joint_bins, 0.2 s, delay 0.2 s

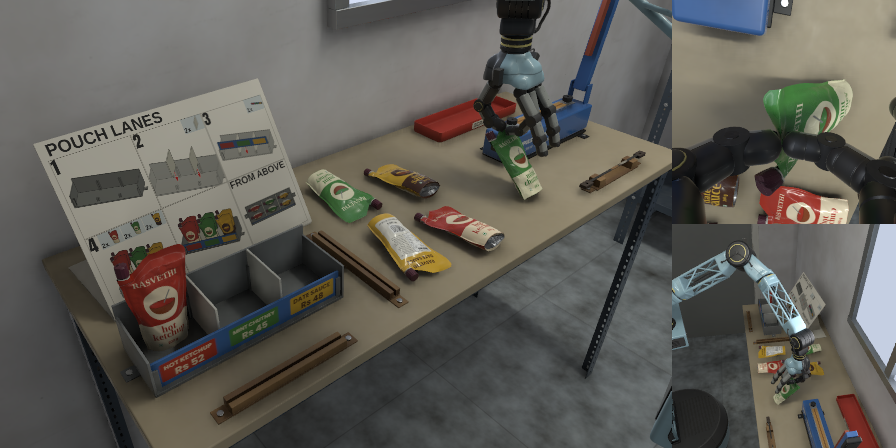R joints 8 58 -48 91 46 56 115, 613 -465 125, -7 0 -100, -99 10 7, 0, tips 0 -14 156, 30 96 176, 0 9 160, -30 100 174. Torso joints 580. Base. Camera 197 632 642, 52 -64 -56, -78 -63 0

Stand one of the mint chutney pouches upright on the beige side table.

130 115 129 146 139 116 108 0 128 129 128 128 128 128 128 128 128 128 126 129 129 128 128 128
